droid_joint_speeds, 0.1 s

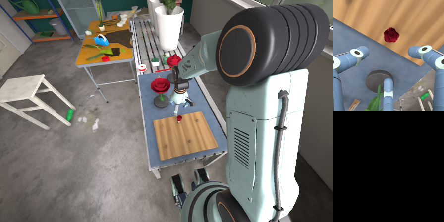R joints -4 22 107 -1 41 -87, 448 32 159, 0 0 -100, -2 100 0, 71, tips 0 -43 147, 38 22 146, -38 22 146. Torso joints 196. Base. Camera 47 194 741, 56 -13 -82, -22 -97 0

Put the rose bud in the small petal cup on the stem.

[0.05, 0.11, 0.28, 0.01, -0.39, -0.06, 0.50, 0.000, 0.000, 0.000, 0.000, 0.000, 0.000, 0.000, 0.000, 0.000, 0.000, 0.000, 0.000, 0.00]
